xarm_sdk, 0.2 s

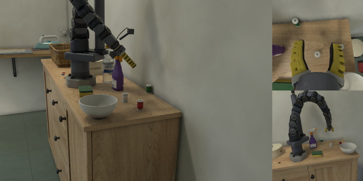R 142 348 182, -39 56 -73, 83 56 -1, 54. Camera 1244 775 412, -90 -32 -29, -35 94 3
arm.set_servo_cartesian([141.8, 347.6, 181.7, -179.1, -42.9, 123.7])
arm.set_gripper_position(517)

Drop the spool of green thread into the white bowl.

arm.set_servo_cartesian([98.6, 358.2, 150.7, -179.1, -42.9, 127.2])
arm.set_gripper_position(502)
